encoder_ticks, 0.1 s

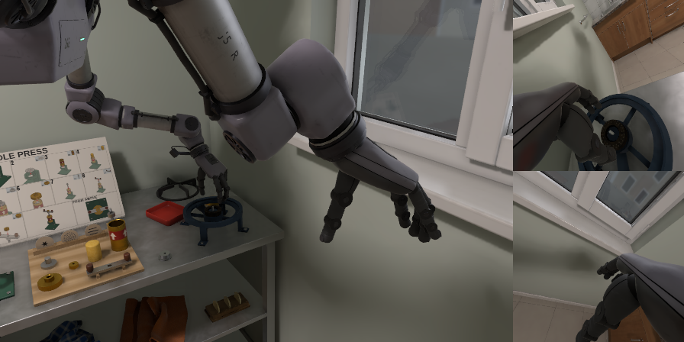R joints -46 118 119 14 -26 106, 487 -386 411, 0 0 -100, 100 0 0, 96, tips 15 -12 123, 26 105 124, 5 106 125, -16 106 122, -40 102 103. L joints -15 33 94 65 -56 -61, 340 381 122, 0 0 -100, -64 77 0, 72, tips 15 -3 124, 24 -91 125, 5 -90 125, -11 -40 66, -27 -37 59. Torso joints 722. Base. Camera 253 -793 674, 19 91 -37, 98 -21 -1
1523,3394,3400,2206,1750,3254,96,15,-12,123,26,105,124,5,106,125,-16,106,122,-40,102,103,1874,2427,3115,2792,1412,1352,72,15,-3,124,24,-91,125,5,-90,125,-11,-40,66,-27,-37,59,722,0,0,2048

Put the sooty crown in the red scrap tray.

1524,3393,3400,2207,1750,3252,96,15,-12,123,26,105,124,5,106,125,-16,106,122,-40,102,103,1884,2414,3090,2790,1413,1332,67,15,-6,124,24,-88,125,5,-89,125,-11,-40,66,-27,-37,59,722,0,0,2048
